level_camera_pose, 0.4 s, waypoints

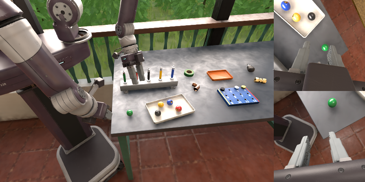R -150 449 354, 13 88 45, 97 -2 -26, 41. L -10 414 521, 22 87 -45, -62 -23 -75, 41. Camera 588, -3 68 73, 100 4 0
R462612339513588545597498474041 L497603380522587455438477425041

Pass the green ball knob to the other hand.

R476626354533578554577511438041 L504590388526570434424473441041
